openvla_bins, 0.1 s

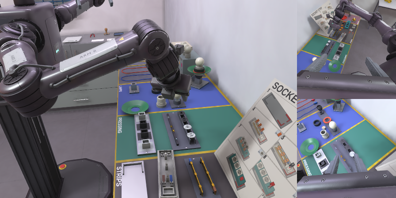R 95 -10 723, 30 38 87, 91 18 -39, 42. L -204 -366 841, 30 90 -32, -93 21 -29, 110. Base. Camera 1347, -5 -87 -48

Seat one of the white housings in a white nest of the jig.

136 141 133 121 114 122 97 128 128 128 128 128 128 255 128 128 128
